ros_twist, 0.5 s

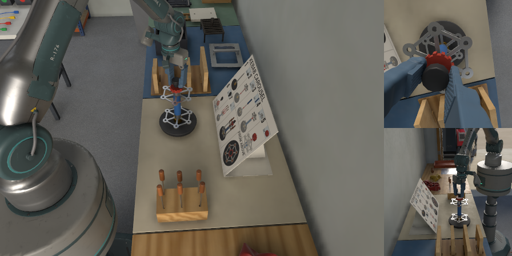R 523 319 238, 0 0 -100, -59 81 0, 32. Base. Camera 221 -485 944, 29 59 -75, 90 -43 1

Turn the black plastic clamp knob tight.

twist: {linear: {x: 0.031, y: 0.001, z: 0.000}, angular: {x: 0.01, y: 0.00, z: -2.04}}
gripper: {position: 0.000}
cmd_vel: {linear: {x: 0.000, y: 0.000}, angular: {z: 0.000}}
